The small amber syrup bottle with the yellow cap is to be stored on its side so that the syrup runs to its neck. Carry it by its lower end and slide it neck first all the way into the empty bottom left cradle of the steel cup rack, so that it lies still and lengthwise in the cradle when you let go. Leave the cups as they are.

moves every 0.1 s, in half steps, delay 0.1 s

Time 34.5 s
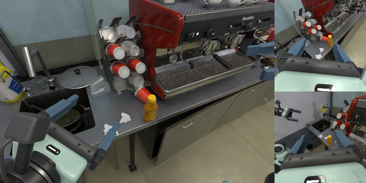C544 R576545326406527520519494598094e645542241 L479559295528531591584538462094e508537182

hold
R497502502 L503506505500502500500
R492506507499502498500 L504514511497504499500
R480514517496506498500 L512534528495510499500
R466522529494510497500 L517556546491518496471
R452532542493512495500 L525580567486524496500
R441538550490516494500 L528600581484530496500
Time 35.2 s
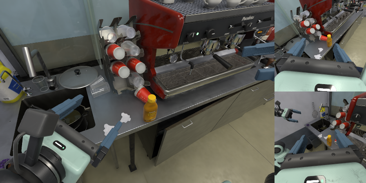C544 R574546328406528522521495598094e644541242 L480562298532533589583536457094e505536185

R434544557489518493500 L535612591481534495500
R431546561488520491500 L537618594481536495500
R430548559488518491500 L538620596481536495500
R431548556489518493500 L537620594481536495500
R432546551492518493500 L537620594481536495500
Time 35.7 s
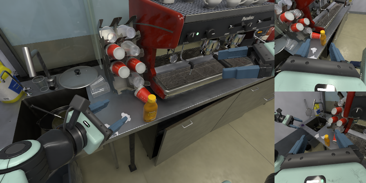C544 R561555339411535530532502595094e636534252 L487585316553542574571526435065e487530215

R431546545494518494500 L537620594480536493500
R432546538494518494500 L535620595480536493500
R431546533497518495500 L535620595480538493500
R435546531497518495500 L534620594481538495500
R434546529498516497500 L536620593481536495500
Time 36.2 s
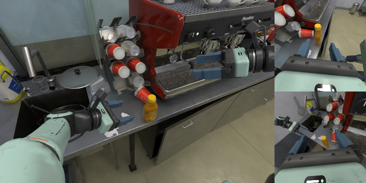C544 R547564347417540538543504590094e631531260 L494607334570548553553514417065e481537253

R436542526498516497500 L534614587483534494500
R441540523498514497500 L531604581483532494500
R453532518498512497500 L525586567485526495500
R464524514 L519564549489520497500
R479514508 L513540530
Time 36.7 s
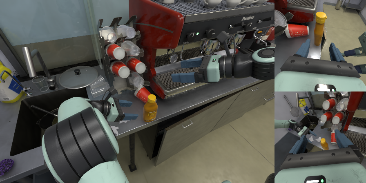C544 R537571352421542545551504586094e627529267 L499626349581550532535503406065e480552276

R489508504500502500500
R496502500
hold
hold
L505506504500500500511
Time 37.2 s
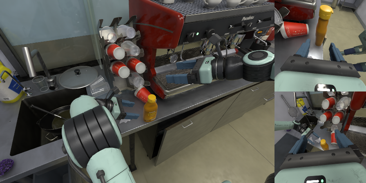C544 R534573353422543546553504585094e626529269 L501631353582550527531500405065e481559282

L513514506500502500500
L529528511500504500500
L546544515500506500500
L560558520500506500500
L571568523500506500500
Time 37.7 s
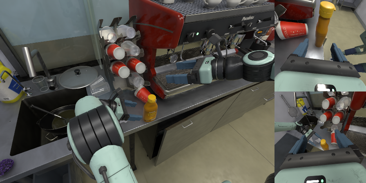C544 R534573353422543546553504585094e626529269 L505635354583550525529500404076e481560284

L574568524500506500500
L573562522
L565550520500504500500
L556540516e527522526
L541528511
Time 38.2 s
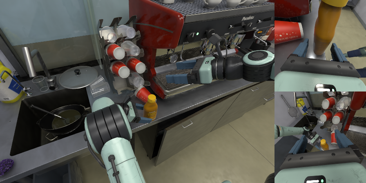C544 R534573353422543546553504585094e626529269 L518646359584550522525500403076e485567291

L530520508
hold
hold
hold
L502500499500500500460
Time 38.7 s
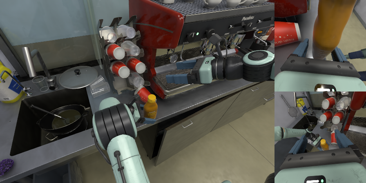C544 R534573353422543546553504585094e626529269 L523650360584550522525500403076e488570294

L500500500500500500460
L500500500500500500460
L500500500500500500460
L500500500500500500490
L500500500500500500490
L500500500500500500490
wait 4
L500494500496498498500
L500486500493498495500
L502468499485496490500
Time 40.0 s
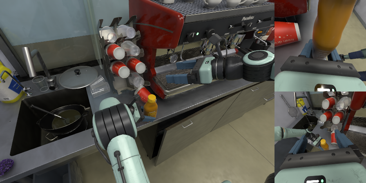C544 R534573353422543546553504585094e626529269 L523650360584550522525500403049e488570294

L502450499478494485500
L498434497467492480500
L492424493463490476500
L481420488459488473500
L474420483456488472500
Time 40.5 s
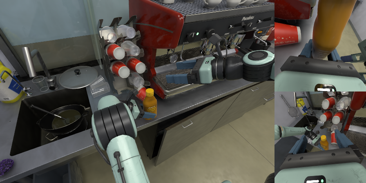C544 R534573353422543546553504585094e626529269 L523641359588545518528482406049e488568293

L464424477455488471500
L457428474455488471500
L450430474455488471500
L450432474455488471500
L448432475455488471500
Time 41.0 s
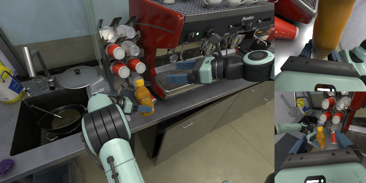C544 R534573353422543546553504585094e626529269 L516627355593533514530451418049e484566290

L451432475455488471500
R496506500501502497500 L451434480455488471500
R489512502500504496500 L452438486454488473500
R476528502497508490500 L453446495456488472500
R465540504495510487500 L457452502456488472500
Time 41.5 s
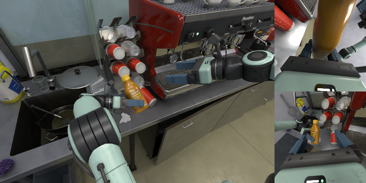C544 R534573353423543547553503584094e625528270 L507615351597519514523424440049e479565286

R458548504494512485500 L462460506459490473500
R453548502495512484500 L467466510463490476500
R453546499497512488500 L469468511466490478500
R449542495499512491500 L472470512467490480500
R447538492502510496500 L470470513467490480500
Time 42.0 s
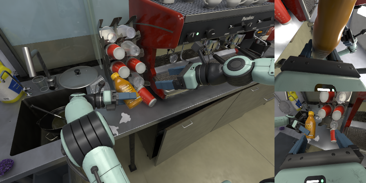C544 R526581353431551551560501580094e616526273 L500607352598507518513407464049e476567285

R441534486505510501500 L468468512466490478500
R434532478510508506500 L466466513463490476500
R428526472513506511500e459500529 L464466514463490476500
R430518467516504516500e468504537 L464466514463490476500
R435510464518502522500e470506536 L467468515464490477500
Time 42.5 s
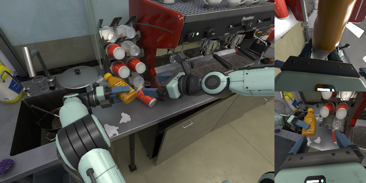C544 R515588351434549557565498576094e606525276 L493601355597497524500401488049e473569284

R438502462520502526500e463504524 L469468514466490478500
R439496459522500529500e446500506 L470470513467490480500
R445496461518498527500e439498494 L474474511473492481500
R455498466512496521500 L479480508478494485500
R473500477508496514500 L487488505
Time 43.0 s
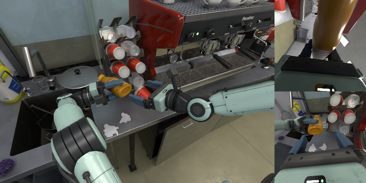C544 R503589344429531564567498575094e598525280 L487596357594489532486402510049e471570283

R486500487
L498496501
hold
hold
hold
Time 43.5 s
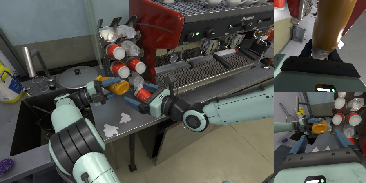C544 R500589342427524563565500576094e593525279 L486594358593488534481403516049e470570283

R492502507498500501500
R483506515497502502500
R463512531494504506500
R446518543492504507500e424512512
R437520551492504507500e423518531
R437522551e436522544
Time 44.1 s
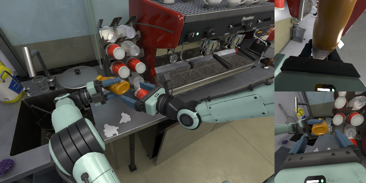C544 R495590345427524564566503575094e586526278 L486594358593488534482403516049e470570283

R447520547495502503500e449522544
R456516540e459522538
R468512528e471516526
R477506520
hold
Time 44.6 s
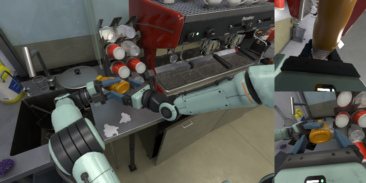C544 R485593354427525564567507574094e576530286 L486594358593488534482403516049e470570283

hold
R498500501
R500500500500500500460
R500500500500500500460
R500500500500500500460
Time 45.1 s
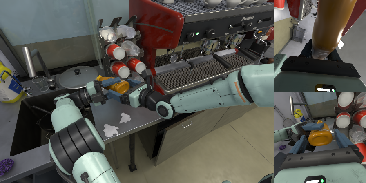C544 R484594355427525564567507574082e574530287 L486594358593488533481403516049e470570283

R500500500500500500490
R500500500500500500490
R500500500500500500490
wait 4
L500500500500500500540
L500500500500500500540
L500500500500500500540
L500502500500500500511
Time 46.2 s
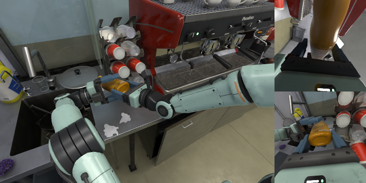C544 R484595355428526564567507574071e574530287 L486594358593488533481403516091e470570283

hold
hold
hold
Re510502513
hold
R502498499e517502520 L499500498
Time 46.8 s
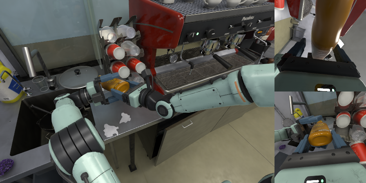C544 R484594355427526564567507574071e574530287 L486594358593488533481403516094e470570283

R506498499500502500500e514500513 L491500496
R513502499498508497500e511498503 L482502492
R525506499492516491500 L464504486
R537512499487526486500 L447506480500498500500e467522482
R548516500484532481500 L426506472500494500500e457524474
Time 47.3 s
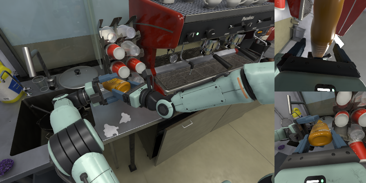C544 R485595355430528566570507571071e576530288 L484594357593488533481403516094e469571282

R557520499481538479500 L411500466500490500500
R561520497480540477500 L398494460500482500500
R560518495480540477500 L394484457500474500500
R553512495483534482500 L397478458500468500500
R541508495487526486500 L408476461500468500500
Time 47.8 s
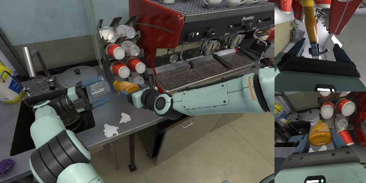C544 R496599355453546575585503552071e573528276 L467594351591488540480403515094e462574276

R526502497491518492500e483502463 L429480470500474500500
L450484478500482500500
R506498499 L472492488
L485496495500494500500
hold
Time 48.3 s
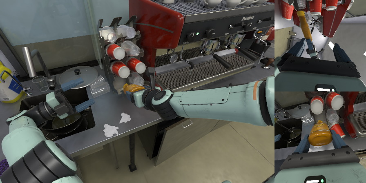C544 R501600355466554577591501541071e570528269 L454591345583488554478403511094e458569269

R500498500
hold
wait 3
R500494500
hold
hold
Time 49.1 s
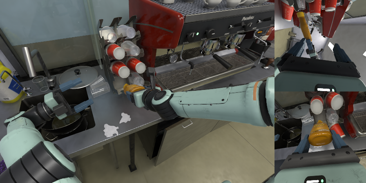C544 R501600355466554577591500541071e569528269 L453591345582488556478403511094e458569268

hold
hold
R497500502
R495502507
R491510517
R487516526
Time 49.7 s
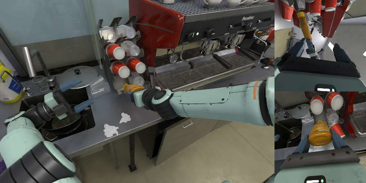C544 R501600355466554577591501541071e569528269 L453591345582488556478403511094e458569268

R483524538
R478532550
R474540559
R470548568
R466554577
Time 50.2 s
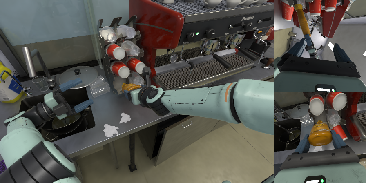C544 R498605362466554577591501541071e561532271 L453591345582488556478403511094e458569268

R462558582
R464558581e442558566
R466556577e448558562
R471550565
R476542554
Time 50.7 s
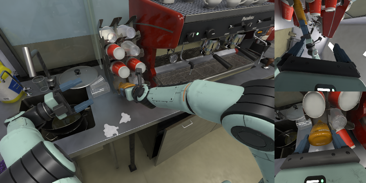C544 R491617377466554577591500541071e549542282 L453591345582488556478403511094e458569268

R484532540
R487524529
R492516518
R493510511
R497504506
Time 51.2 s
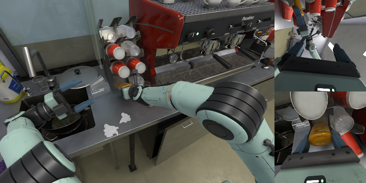C544 R488624385466554577591501541071e544550290 L453591345582488556478403511094e458569268

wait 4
R500500500
R500502500
hold
hold
hold
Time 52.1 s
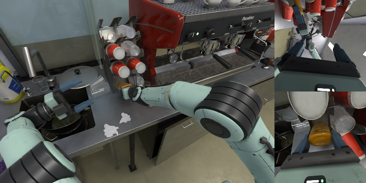C544 R487624386466554577591501541071e544550291 L453591345582488556478403511094e458569268

R500502500500500500510
hold
hold
hold
R502496496
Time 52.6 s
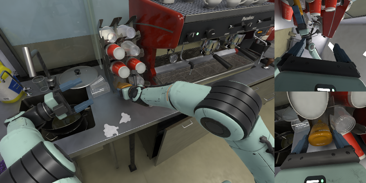C544 R487625386466553577591500541081e544550291 L453591345582488556478403511094e458569268

R506492490
R512482477
R518470459
R526458441500500500513
R533444425
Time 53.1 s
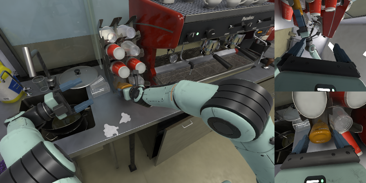C544 R489622382465553577591501541081e546548289 L453591345582488556478403511094e458569268

R536440419
R537442421
R532452432
R525466451
R517478469 L500500500
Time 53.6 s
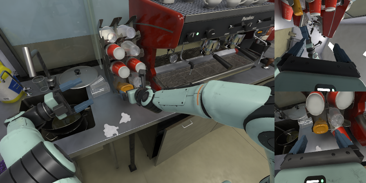C544 R495611368465553577591501541094e554537277 L453591345582488555478403511094e458569268

hold
hold
R501498497
hold
hold
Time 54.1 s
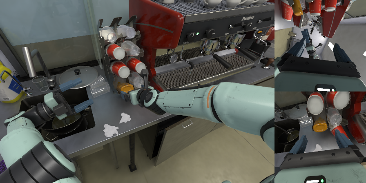C544 R497609365465553577591501541094e557535273 L453591345582488556478403511094e458569268

hold
hold
hold
hold
hold
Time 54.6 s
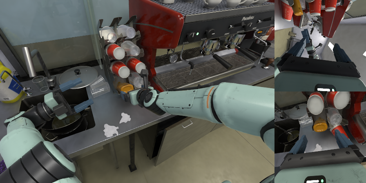C544 R497609365465553577591501541094e557535273 L453591345582488556478403511094e458569268

hold
hold
